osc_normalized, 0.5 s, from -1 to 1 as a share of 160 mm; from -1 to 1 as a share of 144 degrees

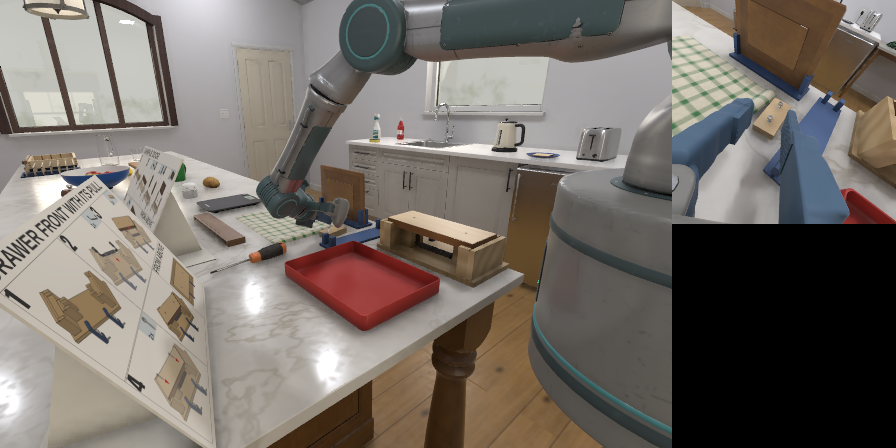R 746 7 71, 37 -80 -47, -91 -42 0, 38. Base. Camera -5 560 374, 75 -58 -33, -62 -78 -2

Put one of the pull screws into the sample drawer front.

[0.050, -0.063, -0.038, 0.000, 0.000, 0.000, 0.59, 0.000, 0.000, 0.000]
